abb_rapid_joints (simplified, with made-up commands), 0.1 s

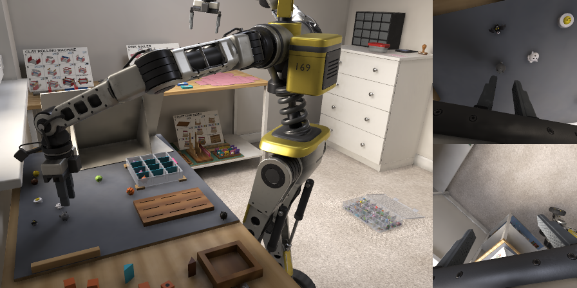R joints 125 29 -125 46 -59 92 74, 586 -317 422, 15 0 -99, -88 -45 -13, 110. L joints 72 84 -101 62 104 -65 11, 320 639 70, -2 -2 -100, 59 -81 0, 29. Torso joints 467. Base. Camera -460 1099 551, 52 -77 -37, -82 -57 1
T_ROB_R: MoveAbsJ [125.2,29.1,-124.8,46.2,-59.2,92.0,73.9], v10, fine, tool0;
T_ROB_R: g_MoveTo 110.0;
T_ROB_L: MoveAbsJ [72.3,83.9,-101.3,61.7,103.6,-65.5,10.8], v10, fine, tool0;
T_ROB_L: g_MoveTo 28.5;
Set_torso [467.2];
Set_base [0.0,0.0,0.0];

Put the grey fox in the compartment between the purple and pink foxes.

T_ROB_R: MoveAbsJ [125.2,29.2,-124.8,46.5,-59.3,91.8,74.0], v20, fine, tool0;
T_ROB_L: MoveAbsJ [72.2,82.4,-104.9,58.1,106.9,-61.5,14.1], v150, fine, tool0;
Set_torso [468.6];
